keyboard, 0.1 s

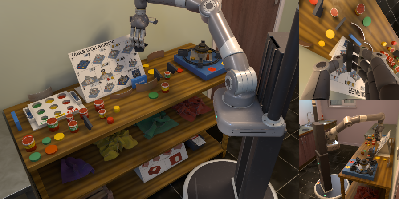R -88 755 1555, -8 99 -13, -32 -15 -94, 9, tips 0 -17 175, 30 15 178, 0 15 178, -30 15 178. Base. Camera 1010, -2 60 80, 100 4 0

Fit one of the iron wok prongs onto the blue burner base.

> x9 B 0 0 -3.6
